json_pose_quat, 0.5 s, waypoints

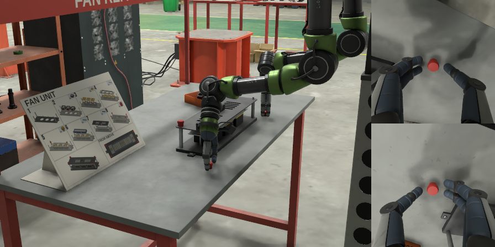R 375 -299 23, 0 0 -100, -34 94 0, 42, tips 0 -30 145, 12 29 146, -12 29 147. L 356 309 22, 0 0 -100, -26 97 0, 42, tips 0 30 146, 12 -29 146, -12 -29 147. Base. Camera -261 1616 647, 45 -83 -32, -88 -47 -1
{"right": {"position": [0.375, -0.299, 0.023], "rotation": [0.001, 0.175, -0.985, -0.001], "gripper": 0.042, "thumb": [0.000, -0.030, 0.145], "index": [0.012, 0.029, 0.146], "middle": [-0.012, 0.029, 0.147]}, "left": {"position": [0.356, 0.309, 0.022], "rotation": [0.002, -0.130, 0.991, -0.001], "gripper": 0.042, "thumb": [0.000, 0.030, 0.146], "index": [0.012, -0.029, 0.146], "middle": [-0.012, -0.029, 0.147]}, "base": [0.000, 0.000, 0.000]}

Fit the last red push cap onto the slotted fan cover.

{"right": {"position": [0.375, -0.299, 0.022], "rotation": [0.001, 0.177, -0.984, -0.001], "gripper": 0.021, "thumb": [0.000, -0.018, 0.145], "index": [0.012, 0.017, 0.146], "middle": [-0.012, 0.017, 0.147]}, "left": {"position": [0.355, 0.309, 0.022], "rotation": [0.001, -0.130, 0.991, -0.001], "gripper": 0.020, "thumb": [0.000, 0.017, 0.146], "index": [0.012, -0.017, 0.146], "middle": [-0.012, -0.017, 0.147]}}
